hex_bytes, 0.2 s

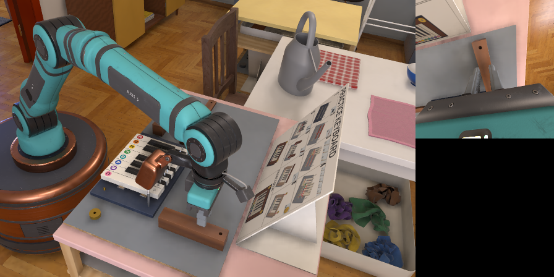R 42 639 493, 0 100 0, -36 0 -93, 20. Camera 731, 5 64 76, 100 -8 0

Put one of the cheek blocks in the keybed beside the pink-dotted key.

7FC803881800800800991
